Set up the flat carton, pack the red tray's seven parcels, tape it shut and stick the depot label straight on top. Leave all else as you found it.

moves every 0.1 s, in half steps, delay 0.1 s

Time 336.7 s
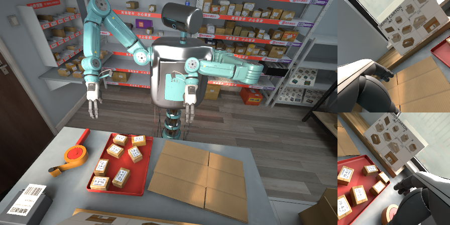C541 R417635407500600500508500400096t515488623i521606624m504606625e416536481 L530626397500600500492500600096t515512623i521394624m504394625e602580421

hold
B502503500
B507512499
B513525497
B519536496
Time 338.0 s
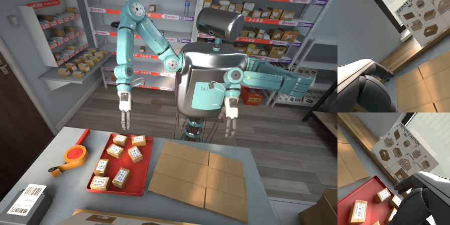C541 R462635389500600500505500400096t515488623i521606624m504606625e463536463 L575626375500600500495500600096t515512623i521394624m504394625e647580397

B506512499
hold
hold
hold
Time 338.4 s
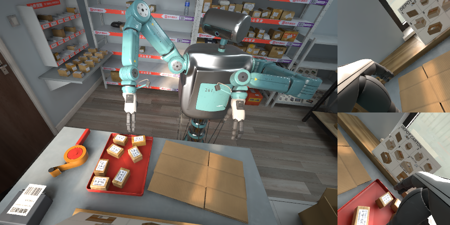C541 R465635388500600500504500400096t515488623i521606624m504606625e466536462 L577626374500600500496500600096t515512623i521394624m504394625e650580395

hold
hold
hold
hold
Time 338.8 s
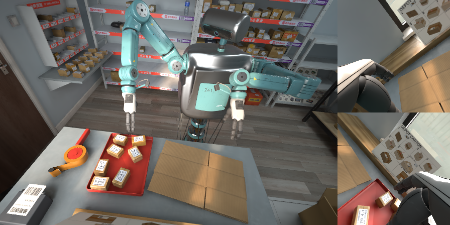C541 R465635388500600500504500400096t515488623i521606624m504606625e466536462 L577626374500600500496500600096t515512623i521394624m504394625e649580395

hold
hold
R500502500 L500502500
R500510500e502508497 L500512500e499534494
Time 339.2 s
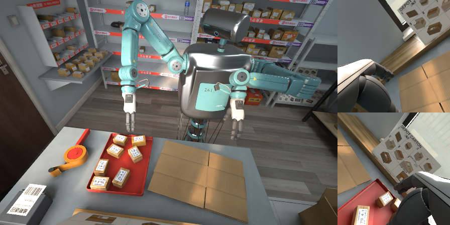C541 R465635388500600500504500400096t515488623i521606624m504606625e466536462 L577626374500600500496500600096t515512623i521394624m504394625e650580395

R500526500e504522493 L500526500e496570488
R501542498e503536492 L499542497e494592487
R499552497e497544491 L499554497e492598487
R498548499e498542492 L500550500e492586490
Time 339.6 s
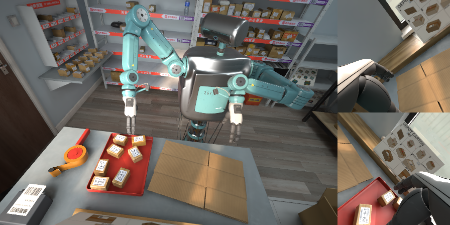C541 R465644388500600500504500400096t515488623i521606624m504606625e466543460 L577634373500600500496500600096t515512623i521394624m504394625e648598393

R500540500e502538497 L499540502e492570490
R502538501e504538498 L500538500e492568490
R500540500e503540499 L500540500e489572491
R500542500e503540499 L500540500e489572491
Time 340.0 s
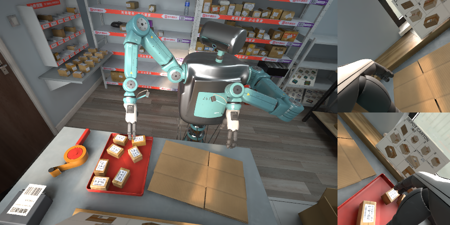C541 R465653388500600500504500400096t515488623i521606624m504606625e466551459 L577643373500600500496500600096t515512623i521394624m504394625e647613391

R500538500e506538499 L499538502e492558490
R499526502e515530503 L499526502e493536488
L502510501
hold
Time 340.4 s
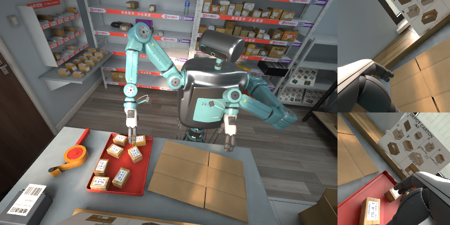C541 R465658388500600500505500400096t515488623i521606624m504606625e468558460 L577649374500600500496500600096t515512623i521394624m504394625e645622388

hold
hold
L498502499
hold
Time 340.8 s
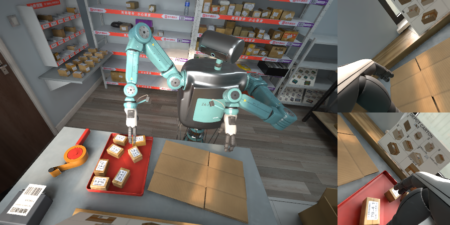C541 R465658388500600500504500400096t515488623i521606624m504606625e468557460 L577649374500600500496500600096t515512623i521394624m504394625e645622389

L498500496500502500500
L493502486503506499500
L487504472507510500500e497510501
L482504459510516499500e490520501
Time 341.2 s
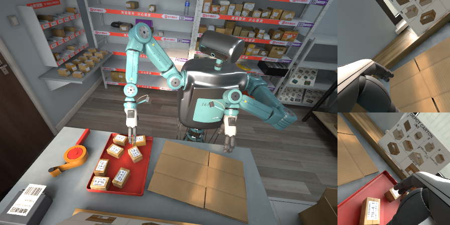C541 R465658388500600500504500400096t515488623i521606624m504606625e468557460 L576649372500600502499498600096t515512623i521394624m504394625e645622388

L480506443513520499500e487526501
L481510430512526501500e489524502
L487516417511528502500e491526503
L497526410509530501500e488530504
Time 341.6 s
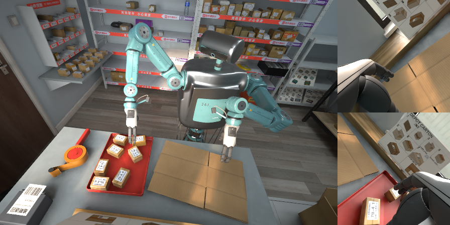C541 R465658388500600500504500400096t515488623i521606624m504606625e468557460 L572651357502599512517488598096t515512623i521394624m504394625e642627389

L507536406506532502500e488532504
L516544407503530502500e489532505
L525552416502528501500e488530507
L531556424498526499500e490528508
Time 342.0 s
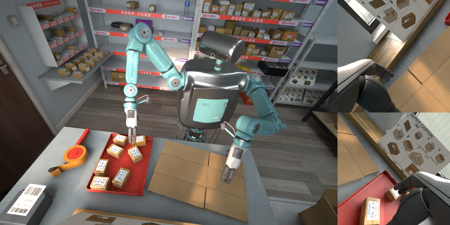C541 R465658388500600500504500400096t515488623i521606624m504606625e468557460 L574658340504599516536484592096t515512623i521394624m504394625e640632390

L532556437497522498500e491526506
L529552452498518499500e494522506
L524542468498512499500e498516503
L515524481498506499500e498510503
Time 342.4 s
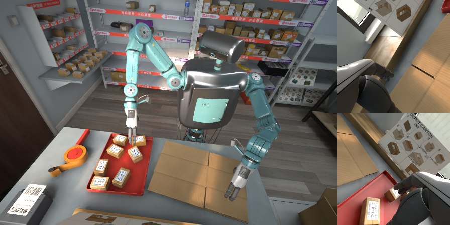C541 R465658388500600500504500400096t515488623i521606624m504606625e468557460 L581671327508599515550483585096t515512623i521394624m504394625e638638391

L507510493498502499500
L501502498
hold
hold
hold
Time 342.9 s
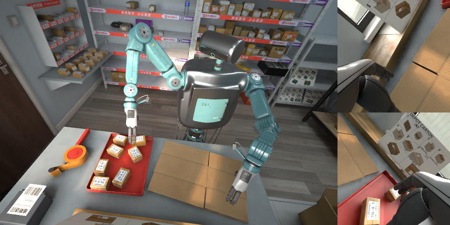C541 R465658388500600500504500400096t515488623i521606624m504606625e468557460 L582672326509599514551484584096t515512623i521394624m504394625e637639391

R499500497498502499500
R496502492494504498500
R488502485489508498500
R483504479486510496500
R482508473484514495500
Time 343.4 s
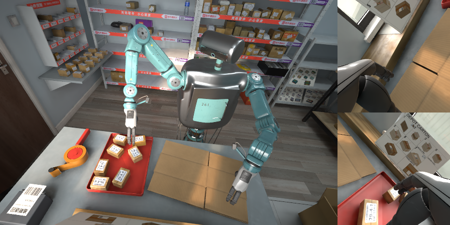C541 R463659386501600495500495400096t515488623i521606624m504606625e463562463 L582672326508599514551484584096t515512623i521394624m504394625e637639391

R482512469484516492500
R483516465482520491500e448568521
R487522458483520489500e443584520
R495528456488520490500e444596509
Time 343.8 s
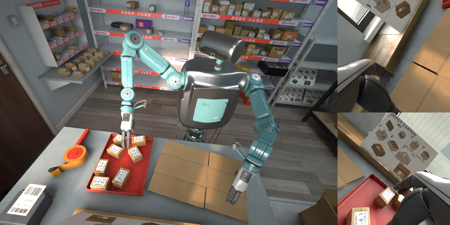C541 R460661379506598483489484402096t515488623i521606624m504606625e456571466 L582672326508599514551484584096t515512623i521394624m504394625e637639391

R508534452492518487500e449602497
R523538448496514485500e456608480
R538540443498510484500e463610469
R554538440503506488500e472608455
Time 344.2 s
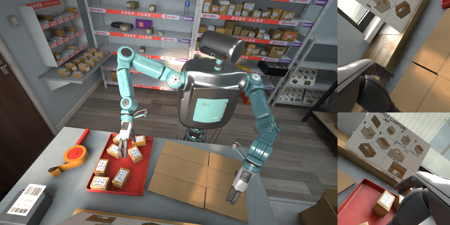C541 R463669367514596476473480406096t515488623i521606624m504606625e443598463 L582672326508599514551484584096t515512623i521394624m504394625e637639391

R565536442510502492500e483600438
R571530444515498496500 L501500498
R576522450519494500500
R578514458522490507500e514566413
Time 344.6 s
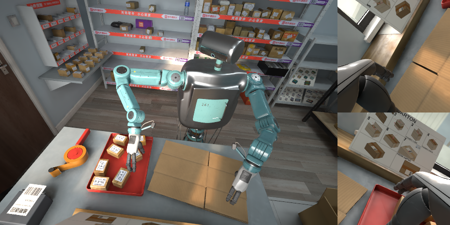C541 R477676355520597484472490405096t515488623i521606624m504606625e441618447 L582672326509599514551483584096t515512623i521394624m504394625e637639391

R580506466522486510500e522548412
R583496473521484512500e528528411
R579490483520482513500
R570484489518480512500 L500500500
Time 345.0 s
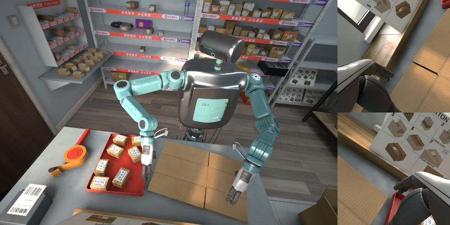C541 R492677350515599500481503402096t515488623i521606624m504606625e446625433 L582672326509599514551483584096t515512623i521394624m504394625e637639391

R559482494517482511500
R550482497512484510500
R539484499509486511500e525496459
R526488500507490507500e515490474
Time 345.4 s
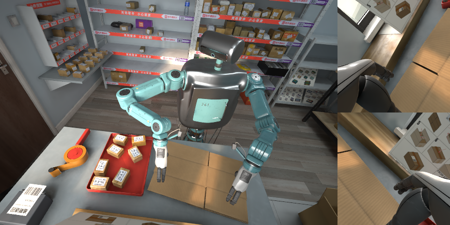C541 R505673349505599513493513401096t515488623i521606624m504606625e453627419 L582672326509599514551484584096t515512623i521394624m504394625e637639391

R512492501
R504498501502498501500
hold
hold
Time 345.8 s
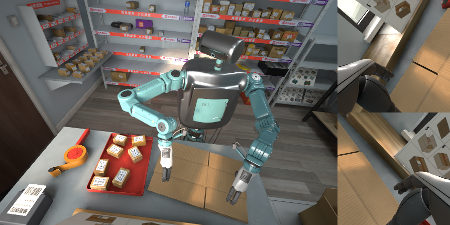C541 R508672349500599517497517401096t515488623i521606624m504606625e455626415 L582672326509599514551483584096t515512623i521394624m504394625e637639391

hold
R498508499e502518501 L500506500e497510501
R498524499e504550498 L500522500e491536499
R500540500e505576496 L498542499e488560499
